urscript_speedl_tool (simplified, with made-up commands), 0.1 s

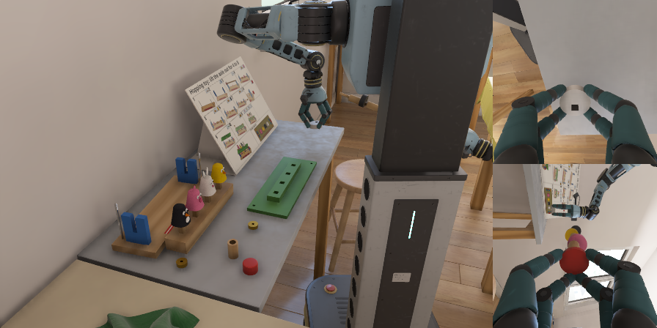R 587 541 1220, -81 -24 54, 17 -97 -18, 28, tips 19 -23 130, 19 21 130, -19 5 130, -19 -4 131. L 229 562 1347, 10 99 -7, -84 12 53, 23, tips 19 20 130, 19 -20 130, -19 -19 130, -19 20 130. Base. Camera 631, -1 47 88, 100 3 0

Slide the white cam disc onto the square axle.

right: speedl(in_tool([0.000, 0.000, 0.000, 0.00, 0.00, 0.00]), a=5)
right: rq_move(226)
right: set_thumb([0.000, 0.000, 0.000])
right: set_index([0.000, 0.000, 0.000])
right: set_middle([0.000, 0.000, 0.000])
right: set_ring([0.000, 0.000, 0.000])
left: speedl(in_tool([-0.071, -0.015, -0.097, 0.98, -0.29, 1.43]), a=5)
left: rq_move(236)
left: set_thumb([0.000, 0.000, 0.000])
left: set_index([0.000, 0.000, 0.000])
left: set_middle([0.000, 0.000, 0.000])
left: set_ring([0.000, 0.000, 0.000])
set_base([0.000, 0.000, 0.00])
